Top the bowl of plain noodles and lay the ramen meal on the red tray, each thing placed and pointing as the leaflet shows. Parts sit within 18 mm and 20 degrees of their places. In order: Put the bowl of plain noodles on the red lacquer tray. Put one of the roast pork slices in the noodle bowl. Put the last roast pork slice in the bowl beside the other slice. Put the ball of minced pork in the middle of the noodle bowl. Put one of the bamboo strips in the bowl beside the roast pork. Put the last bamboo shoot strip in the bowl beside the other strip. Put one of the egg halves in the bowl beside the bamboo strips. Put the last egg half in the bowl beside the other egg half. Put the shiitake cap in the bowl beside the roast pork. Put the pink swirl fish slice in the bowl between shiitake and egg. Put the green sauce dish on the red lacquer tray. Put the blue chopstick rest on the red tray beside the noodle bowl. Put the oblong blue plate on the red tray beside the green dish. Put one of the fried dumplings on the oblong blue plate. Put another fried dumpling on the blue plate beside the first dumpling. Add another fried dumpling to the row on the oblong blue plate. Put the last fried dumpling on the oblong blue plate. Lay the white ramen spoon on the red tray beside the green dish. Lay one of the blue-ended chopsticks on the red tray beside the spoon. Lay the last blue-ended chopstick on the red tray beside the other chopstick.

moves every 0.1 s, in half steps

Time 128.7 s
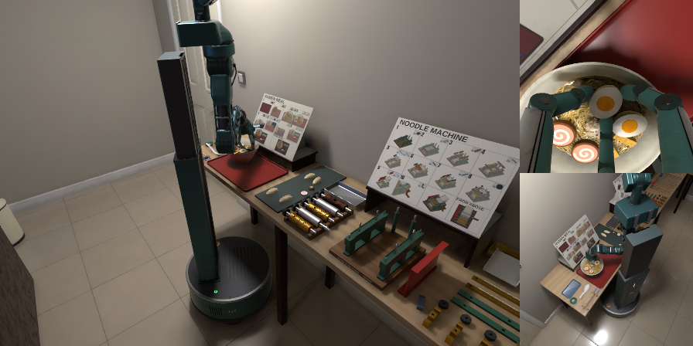C530 R479686643511599494446501416042t500472653i526515653m474515652e456645568

Rt500493500i505503500m495503500
Rm495503500
Rt500496499
Ri501500499
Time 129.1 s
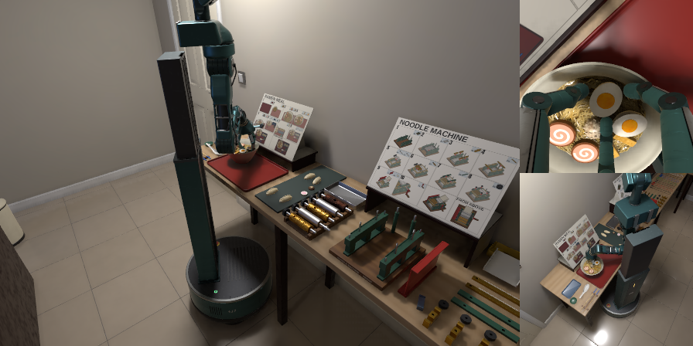C530 R479686643511599494446501416053t500465653i530517653m470518652e456645568

hold
hold
hold
R502474499500502500500
R507450495500506500500t500501500i499500500m502499500
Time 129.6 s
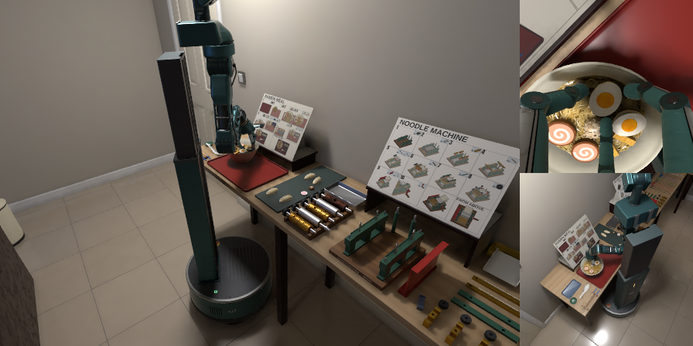C530 R479684643511599494445501416053t500465652i530517652m469518652e456645568

R526440478501514502500t500502499i497498499m504498499
R545444454501522502500t500501500i499499500m502499500
R561468434501528502500t500501500i498499500m502499500
R569494425501532502500t500502500i498499500m502499500
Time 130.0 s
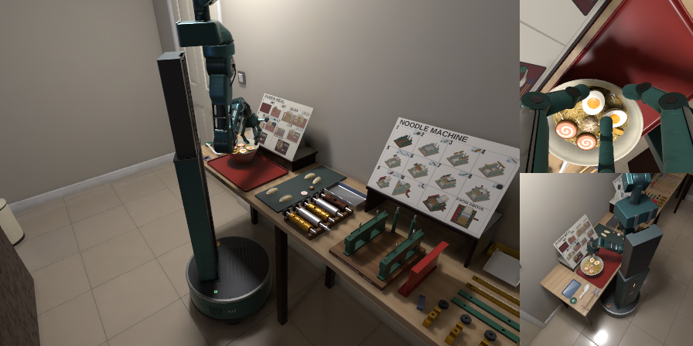C530 R488674635509599494433501425049t500467652i528516652m471517652e453645568

R572510421501538502500t500502501i499499501
R572516421501540502500t500502500i497499500m503498500
R572518423500542500500i499500500m501499500
R573518425500546500500t500502500i498499500m502499500
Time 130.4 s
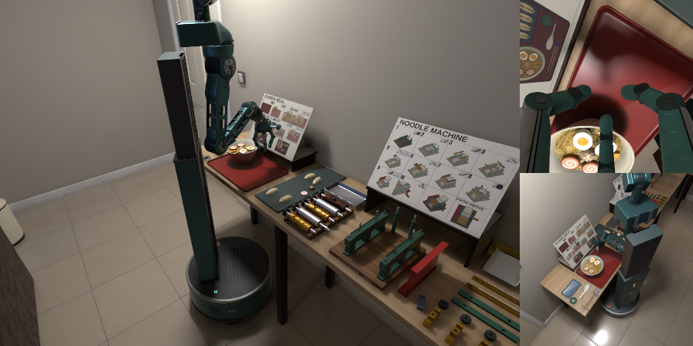C530 R501676620505600494417500444045t500469652i526515652m474515652e444644567

R572520423502548499500t500503499i497498499m502499499
R574518421502548499500t500501500i499499500m501499500
R574518421502548499500i501501500m499500500
R572518423502548499500t500499501m499501501
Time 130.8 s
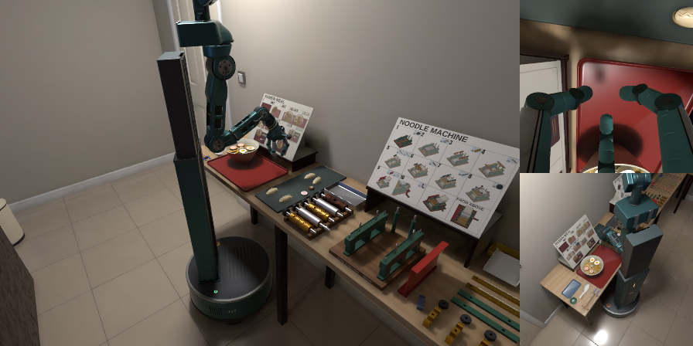C530 R518680601501600495402500481041t500471652i524514652m475514652e444645576

R572518423502548499500
R574518423502546499500
R574518421502544499500
R572516423501542497500
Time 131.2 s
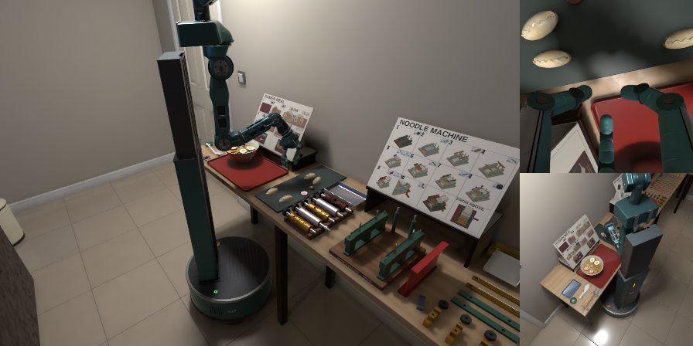C530 R533684585499600498401499515043t500470653i526515652m474515652e454646582

R572516423501540497500
R572518423501538497500
R571516426499532498500
R565514432499526498500
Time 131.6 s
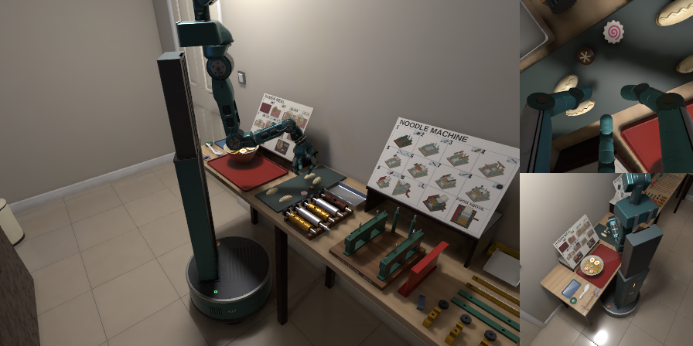C530 R548687569499600500409499541043t500470653i526515652m474515653e469645581

R551512446499518498500
R537510461499512498500
R520504480499506498500
R506500494
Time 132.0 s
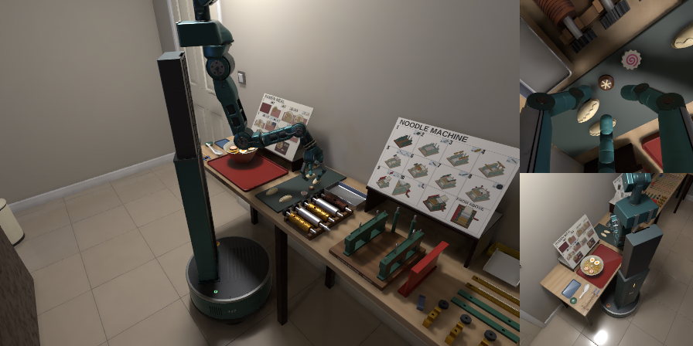C530 R557689560500600500413500549043t500470653i526515652m474515653e477644579

hold
hold
R500526500
R500552500
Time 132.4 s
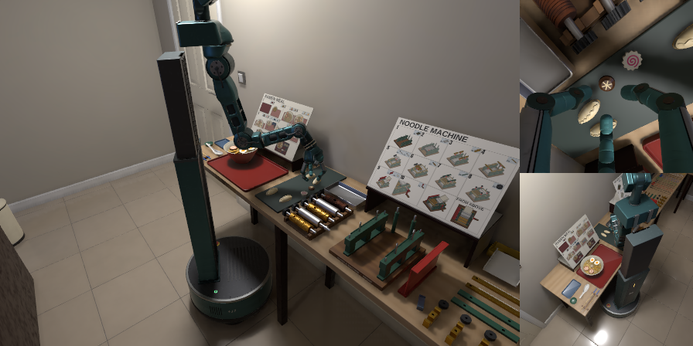C530 R557691560500600500413500550043t500470653i526515652m474515653e477644579

R498562501
R498554501
R498542501
R500528500
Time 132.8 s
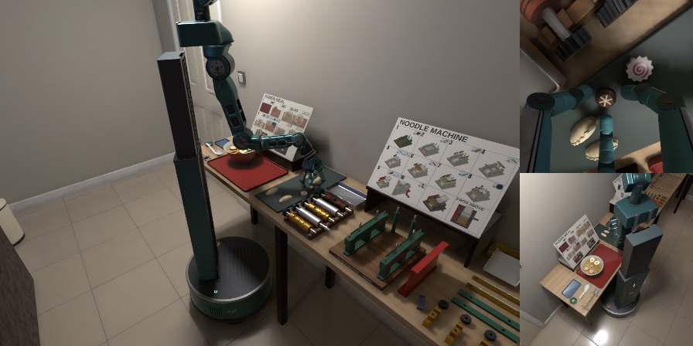C530 R556703560500600500413500550043t500470653i526515652m474515653e476644579

hold
R500504500
Rt500505500i496498500m504498500
hold
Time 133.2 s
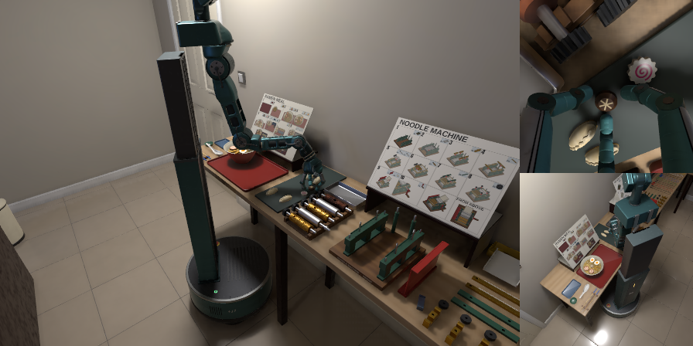C530 R557704560500600500413500550040t500473653i525514652m475514652e476644579

Rt500505500
Rt500505500i496498500m504498500
Rt500505500m504498500
Rt500505500i497498500m504498500
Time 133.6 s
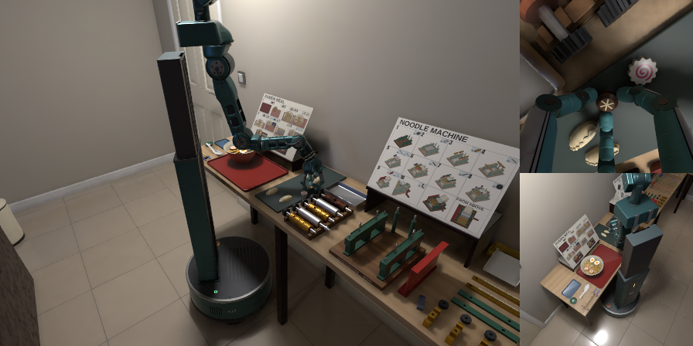C530 R557704560501600500413501550029t500478653i521512652m480512652e476644579

R498502501t500505500i496498500m504498500
Rt500501500m500500501
Rt500503499i498499499m503498499
Rt500503498i497498498
hold
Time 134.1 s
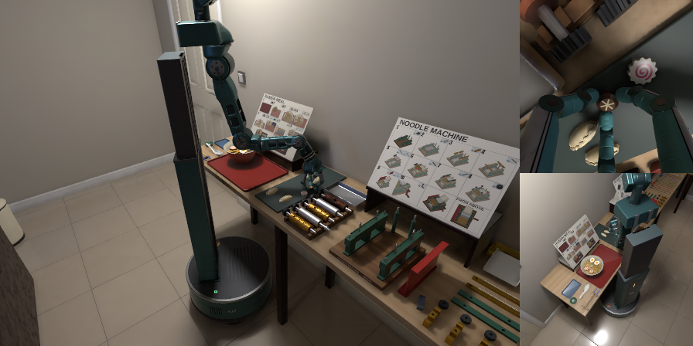C530 R557704560501600500413500550027t500480653i519511652m481511652e476644579

hold
hold
R493480509
R482460521
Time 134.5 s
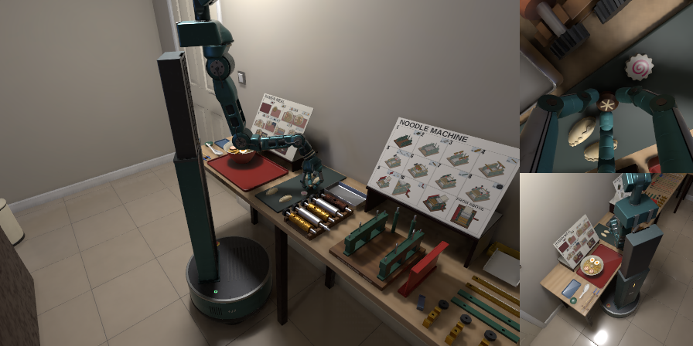C530 R556701561500600500413500550027t500480652i519511652m481511652e475644580

R463454545500496500500
R446462568500492500500
R435470580502488499500
R433476581501486497500
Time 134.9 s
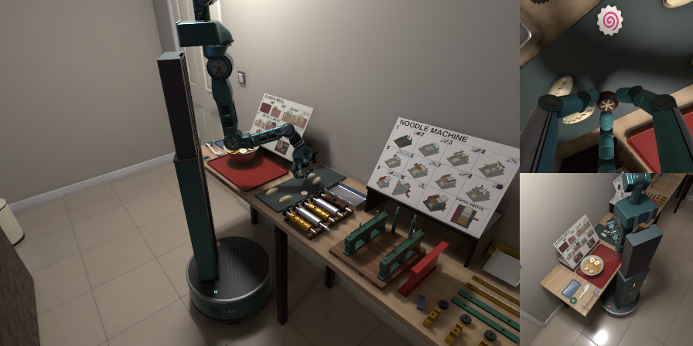C530 R544694575502600500410501544026t500480652i519511652m481511652e464646582

R433478581501486497500
R436478582502486499500
R436478582504484499500
R434480583504484499500
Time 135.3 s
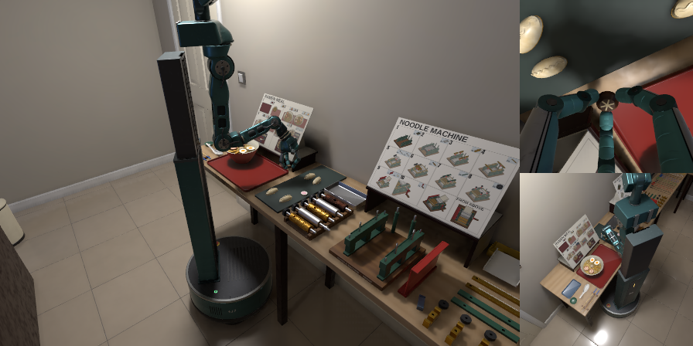C530 R530689593504600501406503534026t500480652i519511652m481511652e451646580

R434480583504482499500
R434478583504482499500
R434478583504482499500
R434480583504482499500
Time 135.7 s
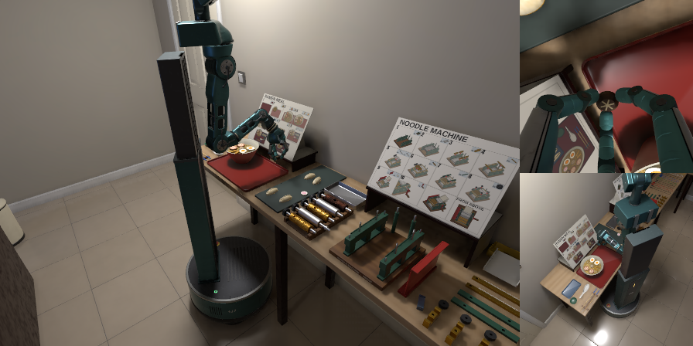C530 R516684610506600503402505521026t500480652i519511652m481511652e446645573

R434480583502482499500
R434478583503482501500i498499499m504498498
R435478585504482501500
R435478585504482499500
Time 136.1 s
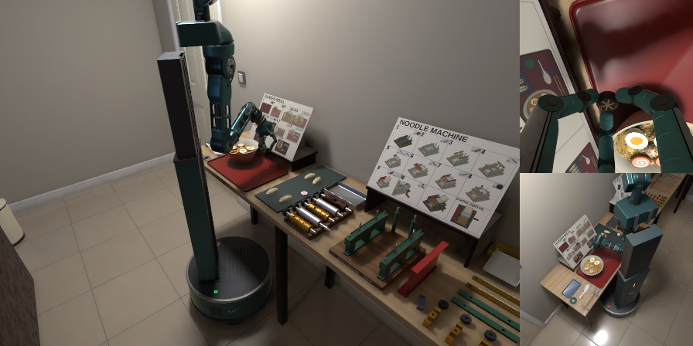C530 R502679628507600505401507509026t500480652i520511652m481511652e451645571

R435478585504482499500
R434480583504484501500
R432480584503484501500
R434482583503486501500
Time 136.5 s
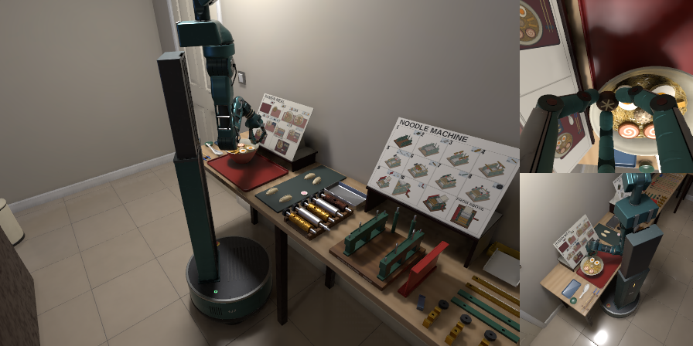C530 R488675645508599508400508497026t500480652i520511652m481511652e457646579

R436498582503488501500
R438518577503488501500
R456542554
R477560530502494499500
